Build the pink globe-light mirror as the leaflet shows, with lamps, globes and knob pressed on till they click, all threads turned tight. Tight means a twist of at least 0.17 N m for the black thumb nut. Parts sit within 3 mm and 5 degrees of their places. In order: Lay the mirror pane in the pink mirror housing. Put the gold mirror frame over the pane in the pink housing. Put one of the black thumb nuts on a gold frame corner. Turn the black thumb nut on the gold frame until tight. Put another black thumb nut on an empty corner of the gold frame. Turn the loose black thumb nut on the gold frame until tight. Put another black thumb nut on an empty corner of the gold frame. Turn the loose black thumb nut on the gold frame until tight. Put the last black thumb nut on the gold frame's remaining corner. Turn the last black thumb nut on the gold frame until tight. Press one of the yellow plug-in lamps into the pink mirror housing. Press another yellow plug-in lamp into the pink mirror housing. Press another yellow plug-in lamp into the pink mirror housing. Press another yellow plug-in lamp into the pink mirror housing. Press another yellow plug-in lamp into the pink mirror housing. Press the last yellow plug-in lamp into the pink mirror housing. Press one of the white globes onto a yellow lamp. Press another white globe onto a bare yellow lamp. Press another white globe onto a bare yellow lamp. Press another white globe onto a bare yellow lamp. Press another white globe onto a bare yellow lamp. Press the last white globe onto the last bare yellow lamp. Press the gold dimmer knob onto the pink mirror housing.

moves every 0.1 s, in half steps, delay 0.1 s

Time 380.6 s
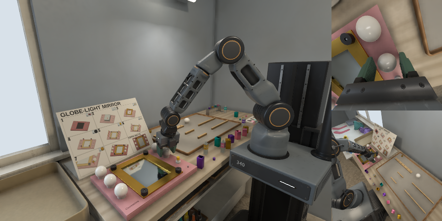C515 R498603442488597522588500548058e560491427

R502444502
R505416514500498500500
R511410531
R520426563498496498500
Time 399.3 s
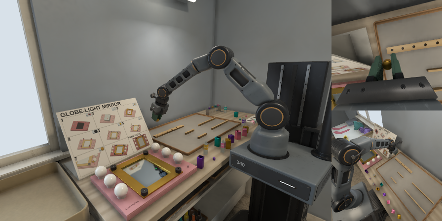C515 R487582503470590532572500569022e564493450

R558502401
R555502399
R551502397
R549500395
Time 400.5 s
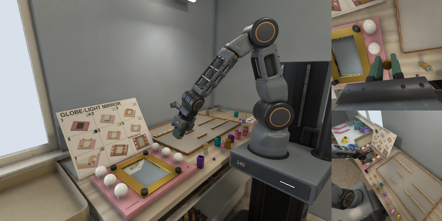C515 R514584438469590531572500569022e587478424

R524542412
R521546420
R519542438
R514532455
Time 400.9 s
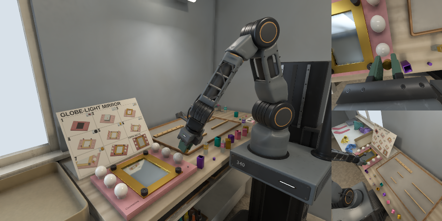C515 R518591423469590532572500569022e584479419

R508520475
hold
hold
hold
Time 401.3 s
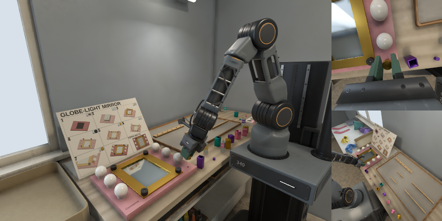C515 R520595419470590531572500569022e581480416

hold
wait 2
R498520500
R498538502
R498542502
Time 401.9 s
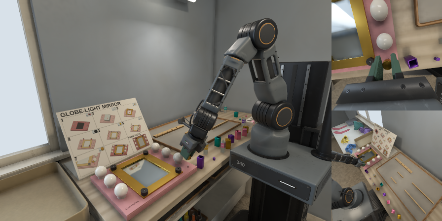C515 R519596419469590531572500570022e579480416

R498534500
R500524500
R500520500
hold
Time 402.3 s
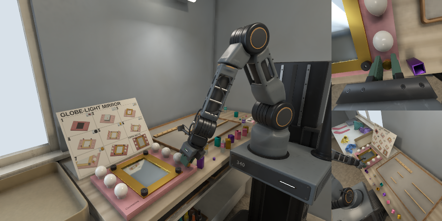C515 R519604419470590531572500569022e572484414

hold
hold
hold
R498506502
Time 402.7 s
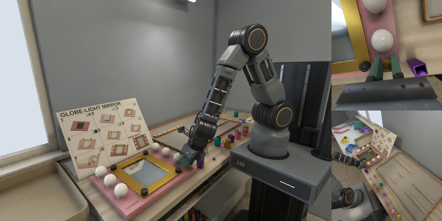C515 R519605419470590531572500569022e571484414

R498512502
R496516502
R496520504
R496524504
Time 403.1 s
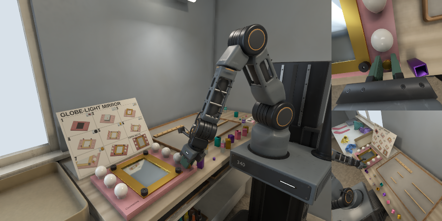C515 R519606419469590531572501570022e570485414

R494528505
R494528505
hold
hold
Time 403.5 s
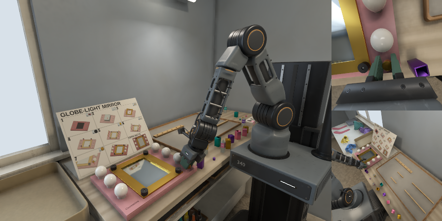C515 R519606419469590531572501570022e570485413

R496516504
R498510502
R498502502
R500496500
hold
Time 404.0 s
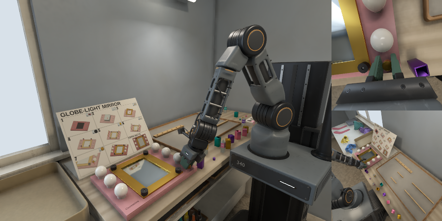C515 R519606419470590531572500570022e570485414

hold
R500494500500502500516
hold
hold
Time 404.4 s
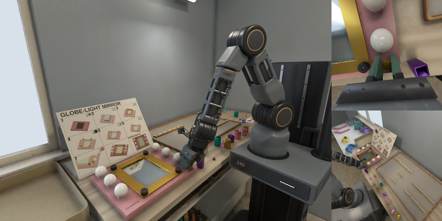C515 R519606419470590531572500569022e570485414

hold
hold
hold
hold
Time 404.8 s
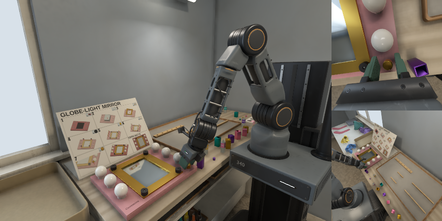C515 R519605419470590531572500569038e571485414

hold
R502474498
R506444495500500498500
R509416493493500493500
R511406491487500487500
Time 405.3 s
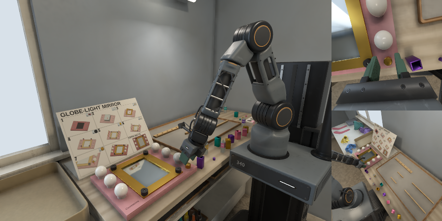C515 R520595418472591530573500569038e580480416

R511412489478500480500
R511424487474500474500
R507434487471498470500
R507438487471498472500
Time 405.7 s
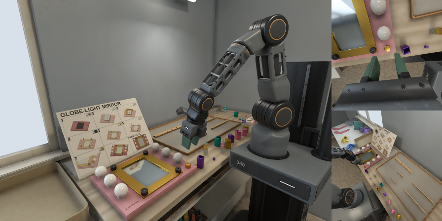C515 R522579416487598514572500569038e593476421

R507448489474498476500
R505460492480500482500
R502478496489500489500
hold
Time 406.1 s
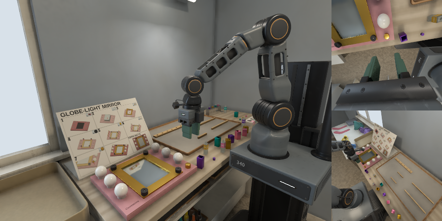C515 R523570414499600500572500569038e595476423

hold
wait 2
R500500502
R500502502
R500502502
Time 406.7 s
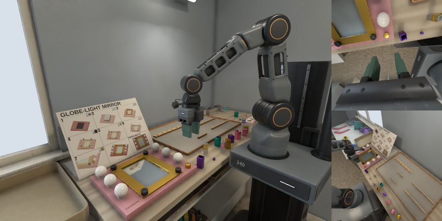C515 R524570415500600500572500569038e595476423

hold
hold
hold
hold
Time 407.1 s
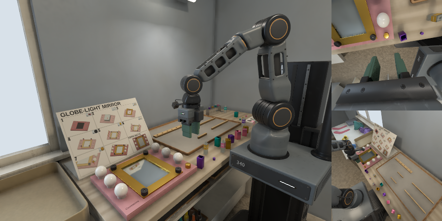C515 R524570415500600500572500569038e595476423

hold
hold
hold
hold
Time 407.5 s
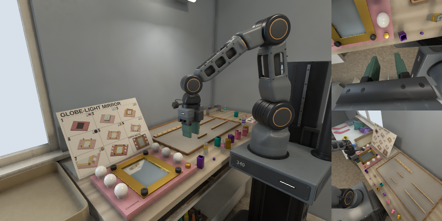C515 R524570415500600500572500569038e595476423

done
